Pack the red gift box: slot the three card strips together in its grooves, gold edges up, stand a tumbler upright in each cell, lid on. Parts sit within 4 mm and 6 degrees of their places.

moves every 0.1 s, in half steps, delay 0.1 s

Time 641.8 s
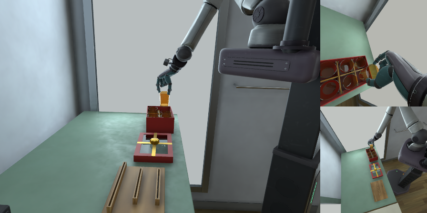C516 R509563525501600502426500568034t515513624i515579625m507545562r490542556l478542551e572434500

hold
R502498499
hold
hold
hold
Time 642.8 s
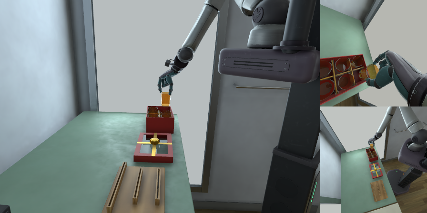C516 R510564526501600502427499568034t515513624i515579625m507545562r490542556l478542551e572434501

R496564498
R499574498500498500500
R501574497
R502568499500500500500
R502556499
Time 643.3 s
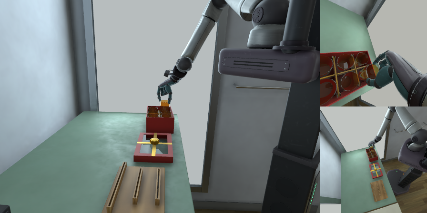C516 R509580526502600502426500568034t515513624i515579625m507545562r490542556l478542551e570448507

R503544498
R502532499
R502524499
R502514499
hold
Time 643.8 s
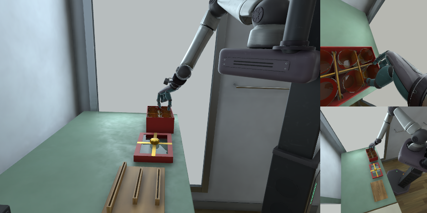C516 R509587526502600502427500568034t515513624i515579625m507545562r490542556l478542551e570456509

hold
hold
Rt500507499i501492499
Rt499500500i500499500
R502498499500498500500t500498500i500502500
Rt500497500i500504500
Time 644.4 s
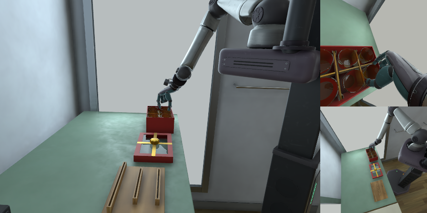C516 R509587526501600502426500568036t514511624i515581625m507545562r490542556l478542551e570456509

hold
hold
Rm500499505r500500503l501498503
Rm500498507r500499504l501497504
Rm500499509r500498507l500499503e481494493
Rr500500504l501498503e459484483
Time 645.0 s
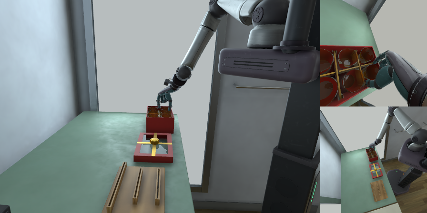C516 R509587526502600502426500567039t515509624i515583625m507543568r490541559l478540554e570456509

Rm500500504r500500504l501498503e442478475
Rm500500502l501499503e434478470
Rm500500502r500500502e432480467
Rt500501500r500500502l500500501e434482466
R501488497l500500501
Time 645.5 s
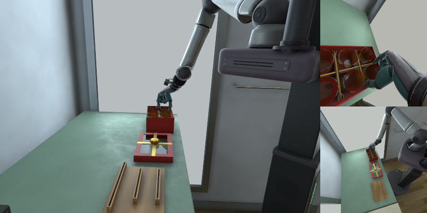C516 R509587526501600502426500567039t515509624i515583625m507543574r490541565l479539558e557451503

R498474497r500499501l500500501
R498460497
R499456494
R498454482494500506500
R497456462486500511500
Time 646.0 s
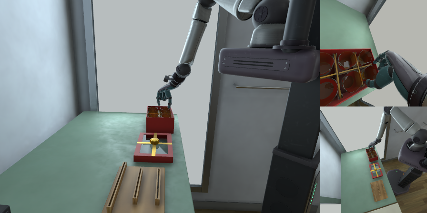C516 R509581525501600502426500567039t515510624i515583625m507543574r490540566l478539559e555444499

R496466429477500519500
R494478400473498524500
R492492378469498526500
R488496368468498527500
R487498366468498527500
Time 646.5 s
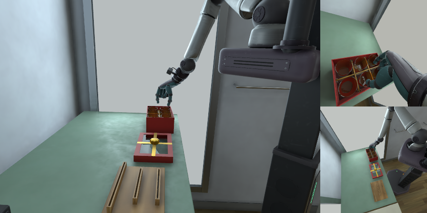C516 R507575506487598485425501567039t515510624i515583625m507543574r490540566l478539559e570445505

R487498366469498529500
R487498366469498529500
R487500366467498530500
R487500366466498528500
R487500366468498527500
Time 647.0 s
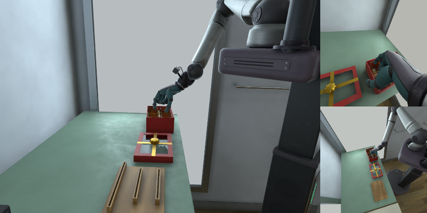C516 R503575477468587462424501565039t515510624i515583625m507543574r490540566l478539559e583462513

R487502366469498529500
R488510368469498529500
R490534386471498525500
R492562408478498518500
R496578441486498511500
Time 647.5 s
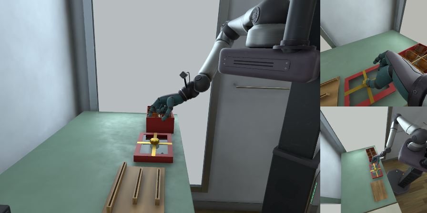C516 R500578450453569444423500564039t515510624i515583625m507543574r490540566l478539559e590492514

R499576468
R503554489
R503530498
hold
hold
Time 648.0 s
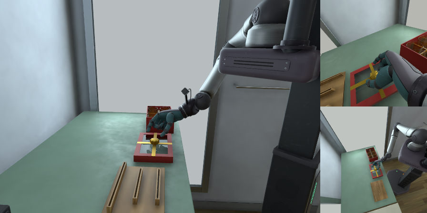C516 R499590444451564441423500564039t515510624i515583625m507543574r490540566l478539559e592505510

hold
R500516500t500503500i500497500
R501532502t500505500i500495500e482516494
R503544501t500505500i500495500e468516494
R504540502503502501500t500504500i500495500e457508496
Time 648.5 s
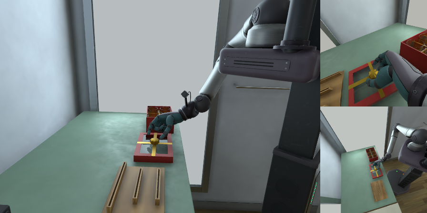C516 R499594444451564441423500564032t515514624i515579625m507543574r490540566l478539559e590507510

R503528501t500504500i500495500e467504497
Ri500495500e483500499
R502504499500500500500t501504500i500495500
Ri500495500
Rt500504500i500496500
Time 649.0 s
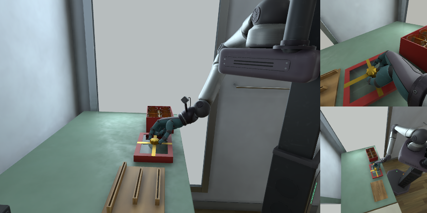C516 R499598445451565442423500564023t515519624i515571625m507543574r490540566l478539559e586507509

Rt500503500i500495500
Rt500504500i500495500
Ri500495500
Ri500497499
Rt500509498i501491497m500500498r500501498l501501499
Rt501516497i502485496m500500497r500500497l501501497
Rt501517496i502485495m500500497r500500497
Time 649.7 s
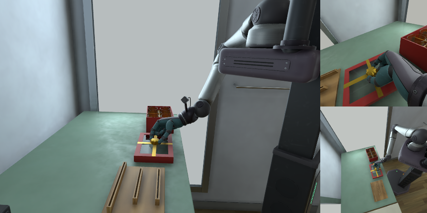C516 R499598445451565441423500564018t515522624i515567625m507543573r490541565l479539558e586507509

Rt501517496i502484495m500500497r500500497l501500498
Rt501517496m500500497r500500497l500500498
Rm500500497r500500497l500500498
Rm500500497r500500497l500500498
Rm500500497r500501497l500501498e480490503
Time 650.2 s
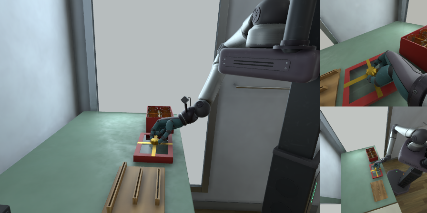C516 R499598445451565441423500564017t515523624i515566625m507544568r490540560l479540554e586507509

Re460480504
R502498499m500500497r500501498l500501498e446472503
R502476499e452458506
R502442499500498500500
R500406504m500501498r500501499l500501499
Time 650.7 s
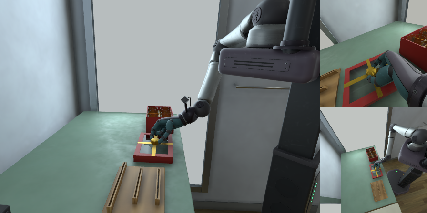C516 R499596445451565441423500564017t515523624i515566625m507544564r490541557l478541552e578500511

R501382513
R505384542500496500500
R507404576t502518496i503484496r499501499
R507434609500494500500
R509460627
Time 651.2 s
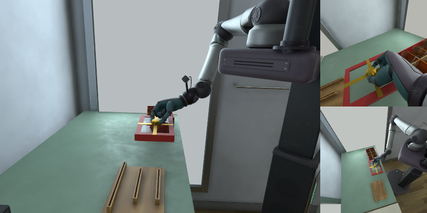C516 R500574453452565441422500563017t515523624i515566625m507545563r490543556l478542551e585477514

R509480636498496501500
R513492641500496500500e613506493
R513500645e558486494
R513502645e489450497
R510504640500498500500e441436499
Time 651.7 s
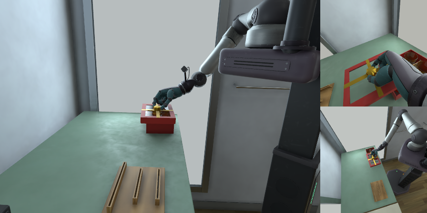C516 R502571483454565439420500560017t515524624i516567625m507545563r489543556l478542551e602471514

R508504634500496500500e423448498
R507506616e435472498
R508510592e452492499
R506510558500498500500e469504500
R505506530e484506501
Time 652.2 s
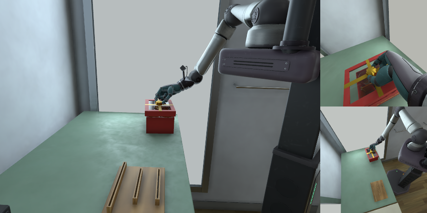C516 R503573508455565438419500559017t515524624i516567625m507545563r489543556l478542551e589465514

hold
hold
hold
R500504500498502501500
R501510502498504501500
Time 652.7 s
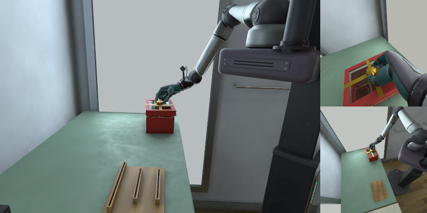C516 R503574511456565438419500558017t515524624i516567625m507545563r489543556l478542551e589465514

R501516502498504501500
R502518499
R501520497
R501522497
R501526497
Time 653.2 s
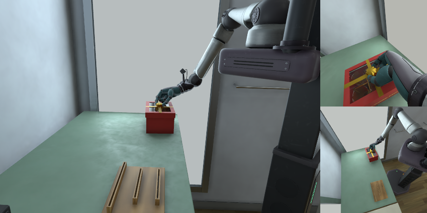C516 R503578511454564438420500560017t515524624i516567625m507545563r489543556l478542551e588469514

R502528499
R502524499
R502518499
R501510497
R501504497
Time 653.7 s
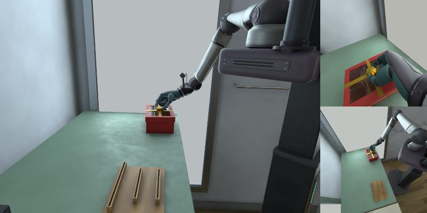C516 R503582511454564438420500560017t515524624i516567626m507545563r489543556l478542551e587473515

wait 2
Rt501509498i501491498
Rt499500500i499500500
Rt500498500i500502500
R502498499t500496500i500504500
R503480501t500490500i501512500m500499503r500499502l500499501e504486500
R506456506t499480500i500523500m500499506r501497503l501497503e511466498
R515424517497500502500t499485500i499518500r500498506l500499504e513436494
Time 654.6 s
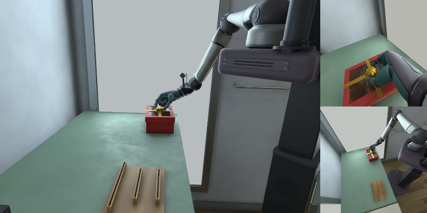C516 R504580512454564438420500560036t515512625i516581626m507544566r490541558l478540552e588471514

R521400527493500504500m499500506r500499504l501499503e517418489
R528384534492500505500m499500506r500500503l500501504
R529382536493498507500r500500502l501499504
R526396531493498507500r500500502l501499504
R519420523m500500501r500500502
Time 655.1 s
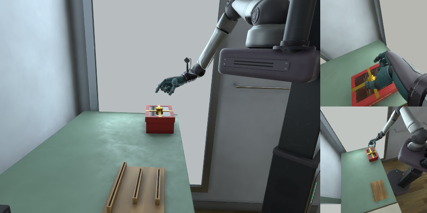C516 R509558518452559435420500559049t515503624i515591626m506543573r490540563l479539558e591453511

R512452511r500500502
R505478504498500501500r500500502
hold
R502498499
hold
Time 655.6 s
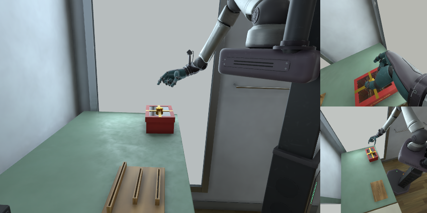C516 R510552520452558434420500559049t515503624i515591626m506543574r490540566l479539560e592449510

hold
hold
hold
hold
hold
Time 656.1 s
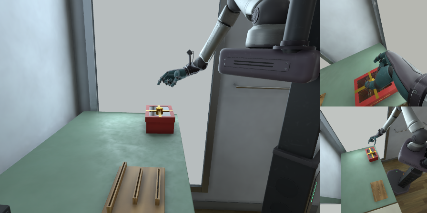C516 R510552520451558434420500559049t515503624i515591626m506543574r490540566l479539560e592448510

done
